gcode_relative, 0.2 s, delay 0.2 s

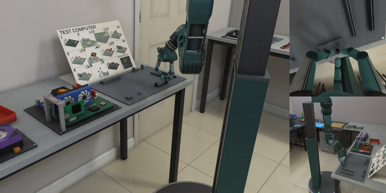R 231 -307 44, 0 0 -100, -98 -18 0, 23, tips 0 -20 153, 17 10 153, -17 10 152. Base. Camera 17 1042 579, 21 -88 -43, -97 -25 2

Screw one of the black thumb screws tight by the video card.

G91 G1 X-0.3 Y0.0 Z-4.2 A0.0 B0.0 C0.0 S24.0
